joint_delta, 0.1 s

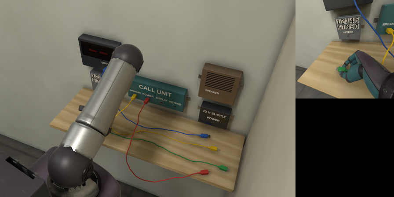R joints -7 67 21 118 -20 -49 34, 423 313 22, -10 68 -72, 99 14 0, 4, tips 16 33 124, 16 60 126, 7 44 63, -10 41 57, -22 42 51. Torso joints 792. Base. Camera -195 -396 990, 63 39 -67, 53 -85 1

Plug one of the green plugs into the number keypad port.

R460447520557659451486496t501508498i500492497m500500500r500501500l500500500
